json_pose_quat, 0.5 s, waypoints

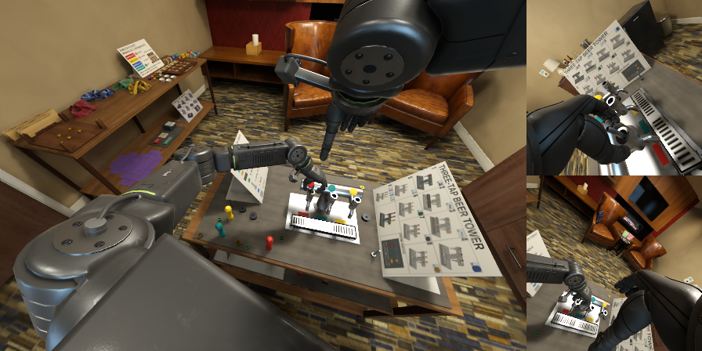R 408 56 569, 0 0 -100, 100 0 0, 81, tips 13 -10 103, 18 89 104, 3 90 105, -11 90 102, -24 88 86. L 554 67 220, 0 0 -100, -38 93 0, 36, tips 12 -15 105, 20 -63 106, 5 -64 106, -8 -34 55, -18 -33 49. Base. Camera 121 39 773, 56 32 -77, 49 -87 0
{"right": {"position": [0.408, 0.056, 0.569], "rotation": [0.000, -0.707, -0.707, 0.001], "gripper": 0.081, "thumb": [0.013, -0.010, 0.103], "index": [0.018, 0.089, 0.104], "middle": [0.003, 0.090, 0.105], "ring": [-0.011, 0.090, 0.102], "little": [-0.024, 0.088, 0.086]}, "left": {"position": [0.554, 0.067, 0.220], "rotation": [0.001, 0.192, -0.981, -0.001], "gripper": 0.036, "thumb": [0.012, -0.015, 0.105], "index": [0.020, -0.063, 0.106], "middle": [0.005, -0.064, 0.106], "ring": [-0.008, -0.034, 0.055], "little": [-0.018, -0.033, 0.049]}, "base": [0.000, 0.000, 0.000]}

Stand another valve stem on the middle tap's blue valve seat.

{"left": {"position": [0.563, 0.104, 0.269], "rotation": [-0.001, 0.191, -0.982, 0.001], "middle": [0.005, -0.063, 0.106]}}
